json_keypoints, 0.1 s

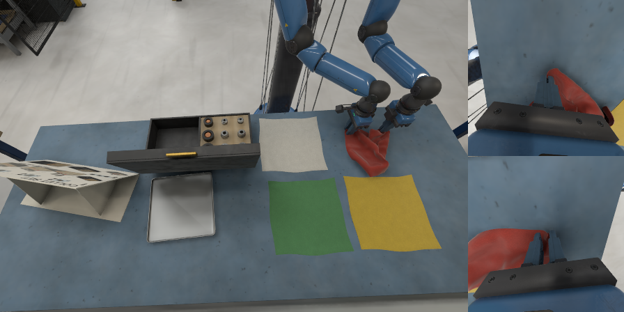R 418 141 14, 0 3 -100, -100 0 0, 16. L 436 276 31, 0 0 -100, 100 1 0, 2. Base. Camera 896 -363 788, -46 0 -89, 8 100 -4
{"right": {"points": [417.8, 137.5, 133.8, 436.0, 141.5, 13.9, 399.9, 141.4, 13.9]}, "left": {"points": [436.3, 276.0, 151.2, 447.1, 276.4, 31.2, 425.2, 276.3, 31.2]}, "base": [0.0, 0.0, 0.000]}

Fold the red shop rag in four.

{"right": {"points": [417.1, 136.6, 131.5, 431.1, 140.6, 11.6, 403.1, 140.5, 11.6]}, "left": {"points": [436.6, 276.1, 151.0, 447.9, 276.5, 31.0, 424.9, 276.4, 31.1]}}
